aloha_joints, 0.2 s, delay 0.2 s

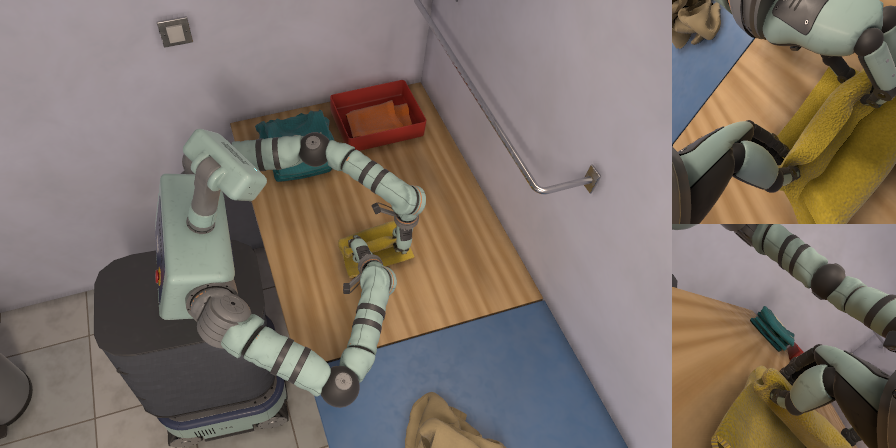R joints 74 58 -57 107 134 -45 -39, 491 -14 846, -2 47 -88, -3 88 47, 6, tips 13 34 103, 18 52 105, 4 52 106. L joints 116 22 -90 50 139 -95 -9, 616 -5 845, -2 53 -85, -3 85 53, 6, tips 14 -31 104, 18 -49 104, 4 -49 104. Torso joints 119. Base. Camera 249 -884 2265, 12 56 -82, 98 -22 0
[2.020, 0.381, -1.570, 0.865, 2.419, -1.659, -0.162, 0.07, 0.014, -0.031, 0.104, 0.018, -0.049, 0.104, 0.004, -0.049, 0.104, 1.300, 1.014, -0.994, 1.876, 2.337, -0.793, -0.685, 0.07, 0.013, 0.034, 0.103, 0.018, 0.052, 0.105, 0.004, 0.052, 0.106, 0.119, 0.000, 0.000, 0.000]

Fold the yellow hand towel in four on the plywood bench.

[2.030, 0.357, -1.575, 0.834, 2.427, -1.687, -0.154, 0.35, 0.013, -0.019, 0.105, 0.018, -0.059, 0.106, 0.003, -0.058, 0.106, 1.283, 1.019, -0.972, 1.879, 2.356, -0.797, -0.704, 0.34, 0.013, 0.019, 0.105, 0.018, 0.058, 0.105, 0.003, 0.057, 0.105, 0.119, 0.000, 0.000, 0.000]
